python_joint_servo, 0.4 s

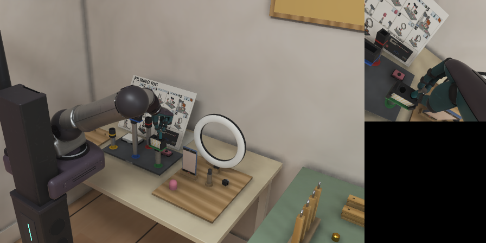R joints 86 60 83 127 79 -38 -126, 467 -101 956, 3 2 -100, 100 1 3, 6, tips 15 35 124, 24 56 126, 6 56 125, -10 43 56, -22 42 51. Torso joints 704. Base. Camera -679 -1016 1781, 72 50 -47, 58 -81 2
arm.servo_j([1.507, 1.055, 1.450, 2.210, 1.371, -0.666, -2.193])
arm.gripper.move(0.006)
arm.move_thumb(0.015, 0.035, 0.124)
arm.move_index(0.024, 0.056, 0.126)
arm.move_middle(0.006, 0.056, 0.125)
arm.move_ring(-0.010, 0.043, 0.056)
arm.move_little(-0.022, 0.042, 0.051)
torso.move(0.704)
base.move(0.000, 0.000, 0.000)

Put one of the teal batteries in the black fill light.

arm.servo_j([1.502, 1.067, 1.430, 2.213, 1.339, -0.661, -2.177])
arm.gripper.move(0.000)
arm.move_thumb(0.016, 0.046, 0.121)
arm.move_index(0.022, 0.049, 0.123)
arm.move_middle(0.006, 0.051, 0.122)
